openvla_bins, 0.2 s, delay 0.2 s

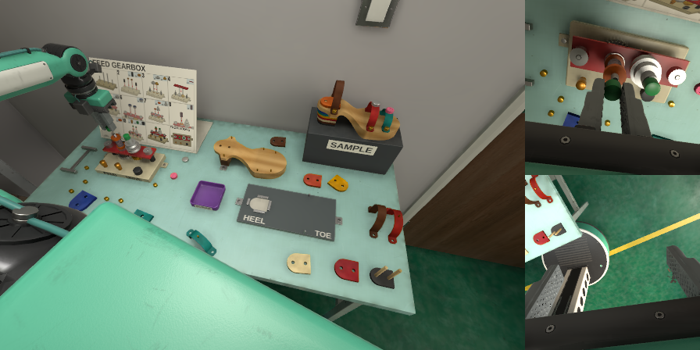R 569 -18 188, 0 62 79, 89 36 -28, 110. L -489 -155 756, 0 61 79, 98 15 -11, 17. Base. Head 27 52. Camera 660, 0 -61 -79

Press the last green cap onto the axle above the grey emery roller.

128 128 128 128 128 128 255 128 129 128 128 128 128 1 128 128 128 128 128
